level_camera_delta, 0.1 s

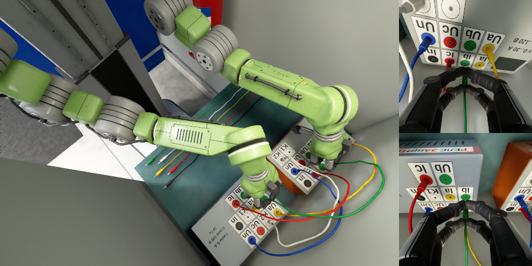R 155 586 -6, 33 87 -37, 74 1 68, 0, tips 18 -4 145, 18 5 145, -18 8 144, -18 -8 144. L 348 585 93, 42 85 -31, 61 -1 79, 0, tips 18 3 145, 18 -5 146, -18 -8 146, -18 7 146. Base. Camera 746, -6 95 30, 100 6 0

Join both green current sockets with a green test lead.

R500516501500500500500t500535472i500452454m500454459r500546459 L500515500500500500500t500465472i500548454m500551452r500451452
